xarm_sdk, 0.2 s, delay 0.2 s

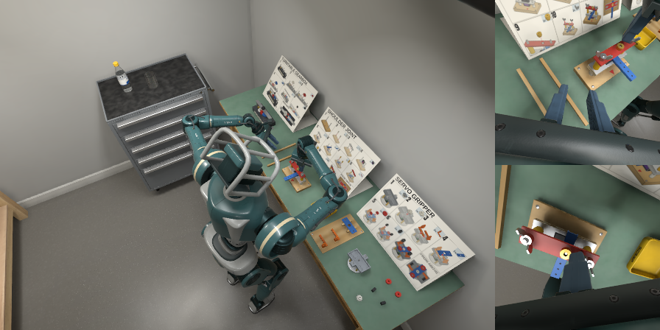R 468 48 123, -2 0 -100, 37 -93 -1, 0. L 468 248 147, 35 -62 -70, -87 -49 0, 30. Base. Camera -284 -540 1427, 34 49 -80, 77 -64 -6
right.set_servo_cartesian([467.6, 48.1, 123.5, -179.3, 1.0, 21.5])
right.set_gripper_position(0)
left.set_servo_cartesian([467.5, 247.6, 147.0, 179.8, -45.2, -60.4])
left.set_gripper_position(232)
base.move(0.0, 0.0, 0.0)

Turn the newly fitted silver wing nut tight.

right.set_servo_cartesian([467.3, 10.8, 123.7, -179.2, 0.3, 35.4])
left.set_servo_cartesian([467.6, 247.6, 147.0, 179.8, -45.2, -60.4])
base.move(0.1, 0.1, 0.0)
